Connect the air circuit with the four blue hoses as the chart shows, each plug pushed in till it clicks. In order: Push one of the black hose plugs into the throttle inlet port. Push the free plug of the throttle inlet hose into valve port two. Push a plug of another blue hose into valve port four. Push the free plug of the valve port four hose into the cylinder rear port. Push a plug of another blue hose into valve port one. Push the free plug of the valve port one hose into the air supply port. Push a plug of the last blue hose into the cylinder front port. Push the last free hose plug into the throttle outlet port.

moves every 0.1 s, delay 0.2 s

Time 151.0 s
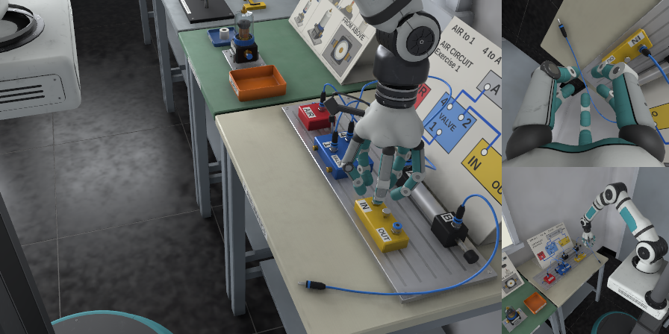C540 R549649411492598483599509509040t500472647i527492647m516523646r484523647l474491646e483513423

R466519480502505519500
R472528483503505519500
R479537486504504518500
R487544490505503517500
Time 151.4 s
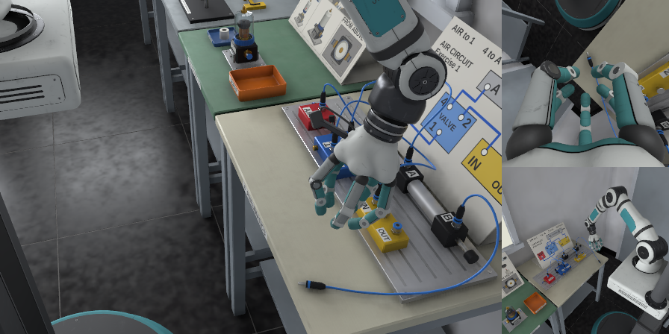C540 R533656402464592487593537502040t500472647i527492647m516523646r484523647l474491646e487520417

R494546494505503514500
R498541497505502511500
R500531499504501507500
R500517500502501503500
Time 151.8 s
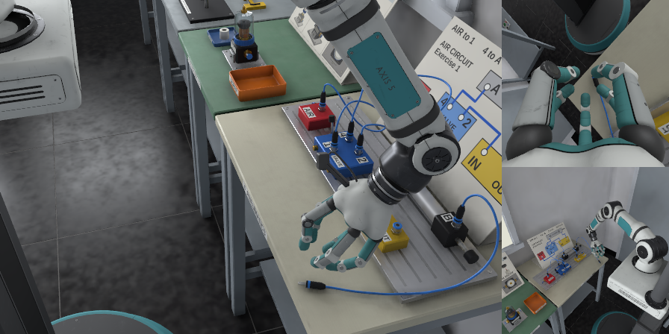C540 R528675399442582496582558501040t500472647i527492647m516523646r484523647l474491646e495545411

R500505500
hold
R499499500
R499500500
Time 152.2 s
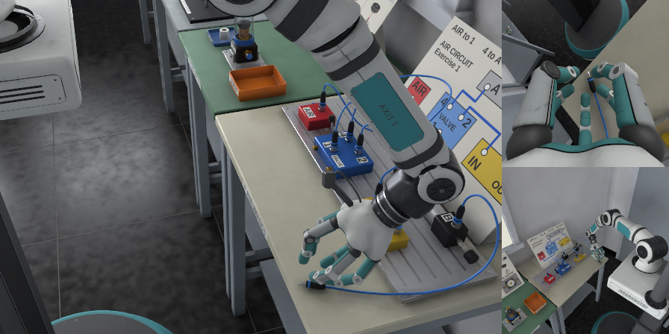C540 R528681399438579499579562502040t500472647i527492647m516523646r484523647l474491646e496559410

R498506498500506500500
R496514496500513500500
R495517496500513500500
R497516498500510499500
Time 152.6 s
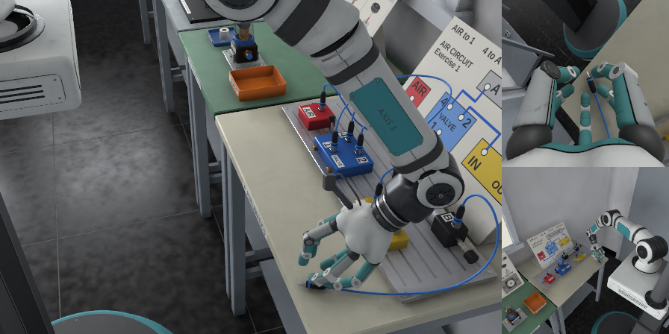C540 R528683398438579503579562497040t500472647i527492647m516523646r484523647l474491646e496560409

R498510499
hold
R499499501500500500500
hold
